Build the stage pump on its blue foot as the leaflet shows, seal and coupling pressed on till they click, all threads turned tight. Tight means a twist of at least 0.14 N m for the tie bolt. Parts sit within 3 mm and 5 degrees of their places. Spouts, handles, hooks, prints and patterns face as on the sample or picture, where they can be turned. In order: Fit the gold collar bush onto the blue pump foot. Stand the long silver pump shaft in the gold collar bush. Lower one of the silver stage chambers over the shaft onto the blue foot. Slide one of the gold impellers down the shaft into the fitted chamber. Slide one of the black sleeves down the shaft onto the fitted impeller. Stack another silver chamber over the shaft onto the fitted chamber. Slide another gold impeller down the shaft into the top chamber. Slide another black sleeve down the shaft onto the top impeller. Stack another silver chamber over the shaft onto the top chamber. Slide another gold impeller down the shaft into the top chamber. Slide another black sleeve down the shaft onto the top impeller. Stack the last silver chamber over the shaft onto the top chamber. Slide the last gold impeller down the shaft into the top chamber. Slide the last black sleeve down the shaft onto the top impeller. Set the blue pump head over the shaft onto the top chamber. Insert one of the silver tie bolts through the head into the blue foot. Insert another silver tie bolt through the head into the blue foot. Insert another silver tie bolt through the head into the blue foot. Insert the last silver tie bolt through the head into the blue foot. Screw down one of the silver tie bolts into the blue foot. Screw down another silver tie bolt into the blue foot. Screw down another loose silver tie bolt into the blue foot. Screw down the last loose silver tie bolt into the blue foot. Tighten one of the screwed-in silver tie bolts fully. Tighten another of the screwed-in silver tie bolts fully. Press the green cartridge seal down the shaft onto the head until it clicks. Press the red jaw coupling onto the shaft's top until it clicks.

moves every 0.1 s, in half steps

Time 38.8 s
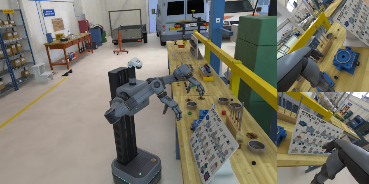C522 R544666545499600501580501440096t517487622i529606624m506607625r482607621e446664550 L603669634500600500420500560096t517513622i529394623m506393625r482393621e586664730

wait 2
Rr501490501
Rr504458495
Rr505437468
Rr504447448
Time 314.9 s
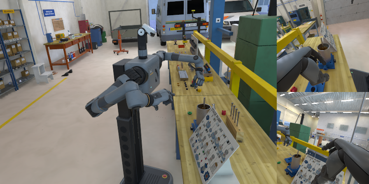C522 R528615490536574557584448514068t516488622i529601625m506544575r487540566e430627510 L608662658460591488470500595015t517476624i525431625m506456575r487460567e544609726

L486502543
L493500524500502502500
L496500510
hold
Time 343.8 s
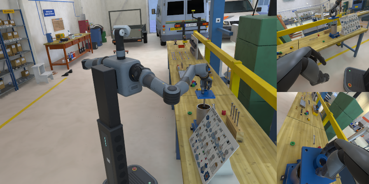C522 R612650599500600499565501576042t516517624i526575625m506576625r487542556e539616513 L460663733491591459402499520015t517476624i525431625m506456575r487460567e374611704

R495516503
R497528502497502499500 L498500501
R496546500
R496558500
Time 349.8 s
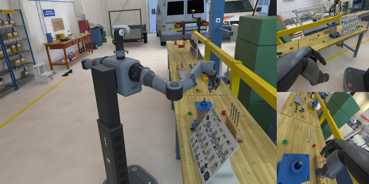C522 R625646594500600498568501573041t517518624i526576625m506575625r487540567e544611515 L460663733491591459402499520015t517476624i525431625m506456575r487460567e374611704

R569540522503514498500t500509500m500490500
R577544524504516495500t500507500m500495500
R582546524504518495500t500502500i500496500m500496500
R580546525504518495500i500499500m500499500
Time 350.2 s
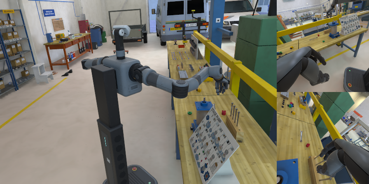C522 R642656598502600500577498564026t517525624i525568625m506568625r487540567e553612523 L460663733491591459402499520015t517476624i525431625m506456575r487460567e374611704

R581546526503518493500t501506499i500495499m500495499r500500499
R581546526503518493500t500501500i500499500m500499500r500499500
R579548527504516495500t500506499i500496499m500497499r500500499
R578548526506516494500t500499500i500501500m500501500r500500501
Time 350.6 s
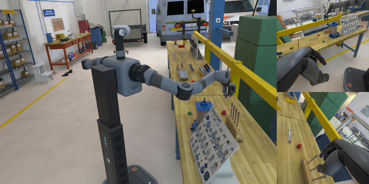C522 R659666604505600503584495554020t517529623i525565624m506565624r487540566e561622537 L460663733491591459402499520015t517476624i525431625m506456575r487460567e374611704

R573542524503516493500
R562536521501514495500
R541526515502510496500
R524516509502506496500
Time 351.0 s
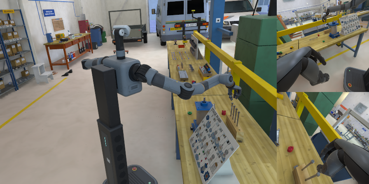C522 R670673608507600504588492546022t517527623i525567624m506566624r487540567e567627551 L460663733491591459402499520015t517476624i525431625m506456575r487460567e374611704

R511506503
R503502501
hold
hold
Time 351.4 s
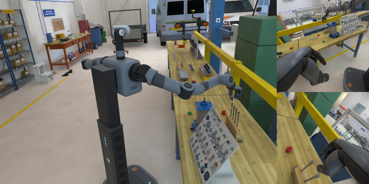C522 R671673608509600504588491546022t517527623i525567624m506566624r487540567e567628552 L460663733491591459402499520015t517476624i525431625m506456575r487460567e374611704

R499506505
R499512510
R498522515500498500500
R496528521
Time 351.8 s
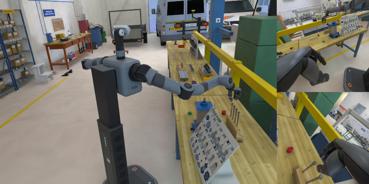C522 R671677610508600504588491547022t517527623i525567624m506566624r487540567e567629554 L460663733491591459402499520015t517476624i525431625m506456575r487460567e374611704

R494532517500498500500
R497530511
R499530505
R498524501t500502500i500498500m500498500
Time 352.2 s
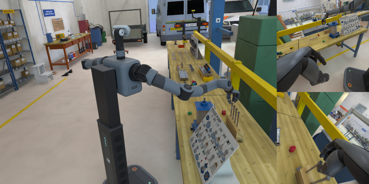C522 R670683613508600504588491547022t517527623i525567624m506566624r487540567e567631556 L460663733491591459402499520015t517476624i525431625m506456575r487460567e374611704

R500518500t500504500i500496500m500496500
R500512500
R500504500t500503500i500496500m500496500
Rt500503500i500496500m500496500
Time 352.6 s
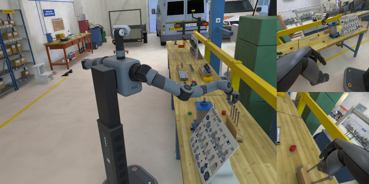C522 R670685613508600504588491547014t517531623i525562624m506561624r487540567e566632557 L460663733491591459402499520015t517476624i525431625m506456575r487460567e374611704

Ri500496500m500496500
Rt500503500i500496500m500496500
Rt499503500i500496500m500496500
Rt499501500i500496500m500495500
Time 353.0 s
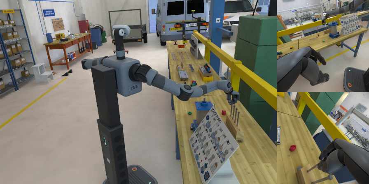C522 R670685613509600504588490547008t517533623i524557625m506558625r487540567e566632557 L460663733491591459402499520015t517476624i525431625m506456575r487460567e374611704

Rt500498500i500495500m500501500
Ri500495500
Rt500502500i500499500m500498499
R500496500t501514496i500496498m500492497r500500498
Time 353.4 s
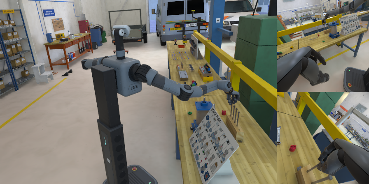C522 R670685613509600504588491547008t517532624i524554625m506557624r487540567e566632557 L460663733491591459402499520015t517476624i525431625m506456575r487460567e374611704

R500486500t502521494i500494497m500489496r500500497
R500472500t502518494m500492496
R500456500t501519494i499492497m500490496r500500497
R500440500t502521492i499490496m500489495r500500497
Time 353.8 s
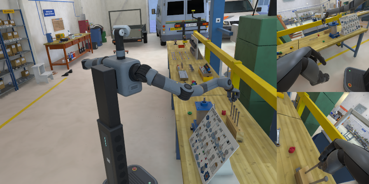C522 R670678613509600504588491547003t517535623i524554624m506556625r487540564e567631555 L460663733491591459402499520015t517476624i525431625m506456575r487460567e374611704

R499430498t502524490i499489495m500487494r500500497
R497428499t503526488i499487494m500485492r500500497
R500440500t503529487i499486493m500484491r500500497
R500458500t503528487
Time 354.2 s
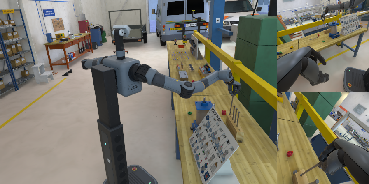C522 R670665612509600504588490547002t517536623i524554624m506556625r487540560e568626553 L460663733491591459402499520015t517476624i525431625m506456575r487460567e374611704

R500476500r500501497
hold
R500498500
Rr500501499
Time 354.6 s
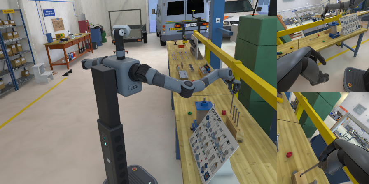C522 R670663612509600504588491547002t517536623i524554624m506556625r487541557e568625553 L460663733491591459402499520015t517476624i525431625m506456575r487460567e374611704

hold
B499500503
B496500514
B491500529
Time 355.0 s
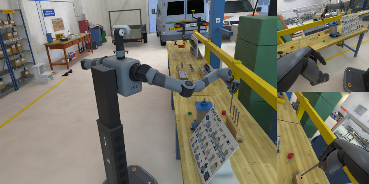C522 R670663618508600504586491550002t517536623i524554624m506556625r487542557e569625554 L456663732492591459402499517015t517476624i525431625m506456575r487460567e372611702

R495496503 L495500499 B487499544
R491492505 B484499553
L491500500 B481499559
R498498501 B479499562
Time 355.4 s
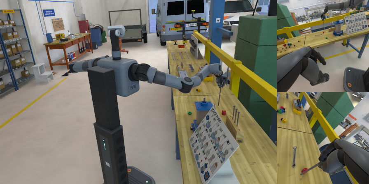C522 R657663653507600506576491565002t517536623i524554624m506556625r487542557e571625571 L426663726500591458400499499015t517476624i525431625m506456575r487460567e351611682

B480499564
R501500498500498500500 B481499563
B482499559
B485500551
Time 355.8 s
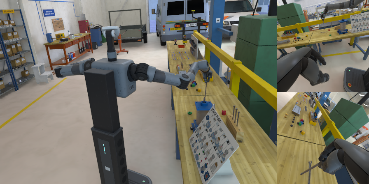C522 R638663686506600507561491579002t517536623i524554624m506556625r487542557e569625589 L397663712508591459402500479015t517476624i525431625m506456575r487460567e332611654

B488500539
R504500498 B492500527
B497500515
R508502495 L506498502
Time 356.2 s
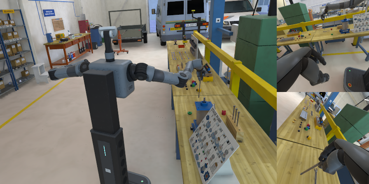C522 R630662696506600508556491583002t516536623i524554624m506556625r487542557e567625596 L388663706511591459404500473015t517476624i525431625m506456575r487460567e325611641

R506504500 L506500504
hold
R496498500500502500500
Rm500483490r500501499
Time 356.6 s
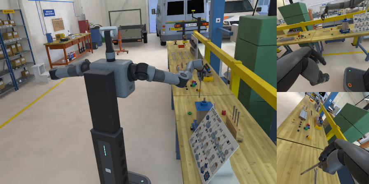C522 R631663696506600507556491582002t516536623i524554624m506556625r487542557e567625596 L389663707511591459404499473015t517476624i525431625m506456575r487460567e325611641

R498498498500500500500
hold
hold
hold
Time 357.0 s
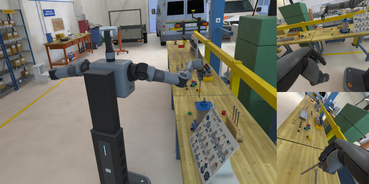C522 R631663697505600507556491582002t516536623i524554624m506556624r486543556e567625597 L388663706511591459404499473015t517476624i525431625m506456575r487460567e325611641

R492496494500498500500
R479492487
R465488476500494500500
R452484465500490500500
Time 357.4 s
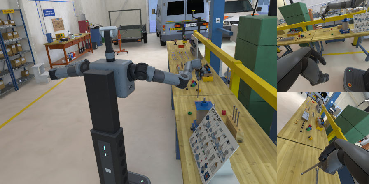C522 R625661694505600508553491584002t516536623i524554624m506556624r486543556e568625592 L388663706511591459404499473015t517476624i525431625m506456575r487460567e325611641

R435482452500488500500
R421476444500486500500
R410474439500484502500
R408472437500482502500
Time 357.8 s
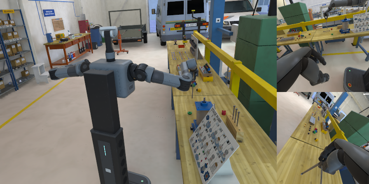C522 R608657681505599509544490589002t516536623i524554624m506556624r486543556e568622573 L388663706511591459404499473015t517476624i525431625m506456575r487460567e325611641

R410474437498482502500
R414474435498484502500
R424472428498484502500
R435470420498482502500
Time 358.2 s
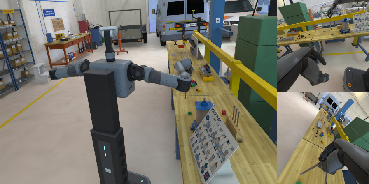C522 R591651667504600509533490594002t516536623i524554624m506556624r486543556e564616554 L388663706511591459404499473015t517476624i525431625m506456575r487460567e325611641

R451466411498482502500
R464464402500482500500
R472464395500482500500
R474464395498482500500
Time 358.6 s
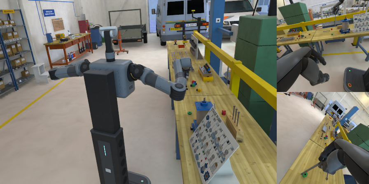C522 R583643646503599510520490597002t516536623i524554624m506556624r486543556e552622538 L388663706511591459404499473015t517476624i525431625m506456575r487460567e325611641

R478464395498482502500
R486466397498482502500
R500466398498482500500
R514466399498484500500
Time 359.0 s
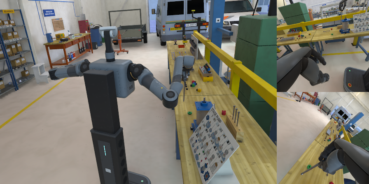C522 R581636624502599510507490599002t516536623i524554624m506556624r486543556e539630529 L388663706511591459404499473015t517476624i525431625m506456575r487460567e325611641

R532468402498484500500
R547470405500482500500
R557470407500482498500
R561472406500482498500e510484499
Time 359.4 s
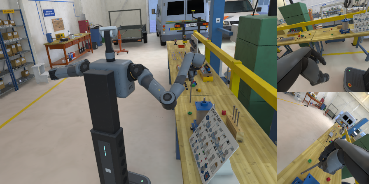C522 R590629604502599510494490599002t516536623i524554624m506556624r486543556e536631528 L388663706511591459404499473015t517476624i525431625m506456575r487460567e325611641

R555476415500484498500e514480499
R548480425500486498500e516482503
R537488442500488498500t505527488i499487495m500483490e514486503
R528498460500492500500
